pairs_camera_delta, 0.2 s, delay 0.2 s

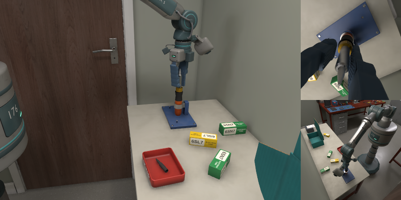R 128 -71 908, 1 91 42, 65 -32 69, 26. Camera 478, -1 -91 -42

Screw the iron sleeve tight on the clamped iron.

position x=-10 y=-2 z=+2 rotation rx=-0.2 ry=-48.9 rz=-22.7
